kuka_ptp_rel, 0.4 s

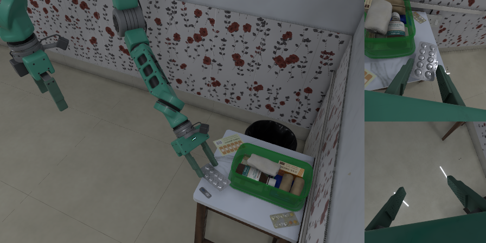R joints -16 -56 72 102 124 148 -141, 299 -130 789, 7 10 -99, 99 14 8, 104. L joints -9 0 0 76 144 35 26, 575 200 517, 76 11 -64, 14 -99 0, 53. Torso joints 137. Base. Camera 992 -192 1289, -59 41 -70, 57 82 0

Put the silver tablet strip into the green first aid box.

L: PTP_REL {A1 -0.21, A2 -3.36, A3 2.75, A4 6.76, A5 -5.00, A6 4.74, A7 2.40}
L: GRIP(52.1)
